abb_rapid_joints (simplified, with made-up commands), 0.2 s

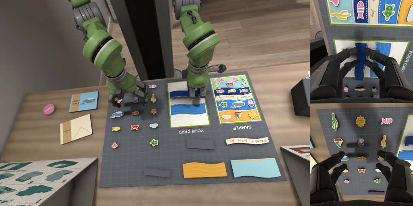R joints -24 -27 80 61 119 149 53, 421 -45 883, 0 0 -100, 0 100 0, 78, tips 18 -47 146, 18 47 147, -18 47 147, -18 -47 147. L joints 0 -37 65 84 61 -149 -120, 388 199 840, 0 0 -100, 100 0 0, 15, tips 18 15 146, 18 -16 146, -18 -16 146, -18 18 147. Torso joints 685. Base. Camera 730 114 1415, -47 -11 -88, 3 99 -15
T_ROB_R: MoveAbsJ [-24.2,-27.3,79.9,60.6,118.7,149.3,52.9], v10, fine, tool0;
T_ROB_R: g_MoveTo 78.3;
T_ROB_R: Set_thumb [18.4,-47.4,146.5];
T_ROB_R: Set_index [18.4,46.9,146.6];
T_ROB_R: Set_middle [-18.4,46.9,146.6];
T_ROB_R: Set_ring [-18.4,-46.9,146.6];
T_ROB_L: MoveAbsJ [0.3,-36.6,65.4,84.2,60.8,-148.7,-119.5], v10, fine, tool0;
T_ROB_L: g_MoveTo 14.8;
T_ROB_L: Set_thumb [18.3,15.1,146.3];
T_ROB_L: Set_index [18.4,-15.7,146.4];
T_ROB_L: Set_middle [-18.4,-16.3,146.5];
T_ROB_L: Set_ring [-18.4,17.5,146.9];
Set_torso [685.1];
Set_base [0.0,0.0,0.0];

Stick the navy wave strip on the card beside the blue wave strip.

T_ROB_R: g_MoveTo 78.7;
T_ROB_R: Set_thumb [18.4,-48.2,146.7];
T_ROB_R: Set_index [18.4,47.2,146.2];
T_ROB_R: Set_middle [-18.4,47.2,146.2];
T_ROB_R: Set_ring [-18.4,-47.2,146.2];
T_ROB_L: MoveAbsJ [0.2,-36.3,64.6,84.4,60.3,-148.1,-119.9], v20, fine, tool0;
T_ROB_L: g_MoveTo 0.4;
T_ROB_L: Set_thumb [18.3,7.9,143.9];
T_ROB_L: Set_index [18.4,-2.9,141.1];
T_ROB_L: Set_middle [-18.4,-3.5,141.7];
T_ROB_L: Set_ring [-18.4,3.2,141.9];
Set_base [0.1,0.1,0.0];
